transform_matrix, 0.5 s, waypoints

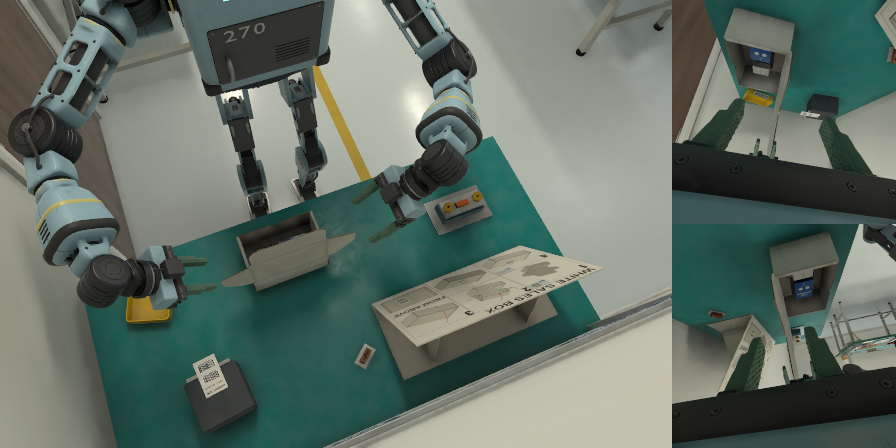R 552 -292 236, -2 70 -71, -100 -3 1, 46. L 549 63 231, 2 -71 -70, 100 2 1, 85. Base. Camera 906 -181 1242, -34 16 -93, 36 93 3
right matrix: 0.017 -1.000 -0.024 0.552 -0.710 -0.029 0.704 -0.292 -0.704 0.005 -0.710 0.236; gripper: 0.046
left matrix: -0.006 1.000 0.021 0.549 0.701 0.019 -0.713 0.063 -0.713 0.010 -0.701 0.231; gripper: 0.085
base: 0.000 0.000 0.000

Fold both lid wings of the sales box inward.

right matrix: 0.017 -1.000 -0.024 0.553 -0.709 -0.029 0.704 -0.267 -0.705 0.005 -0.710 0.209; gripper: 0.042
left matrix: -0.001 1.000 0.015 0.548 0.704 0.012 -0.711 0.037 -0.711 0.010 -0.703 0.206; gripper: 0.046
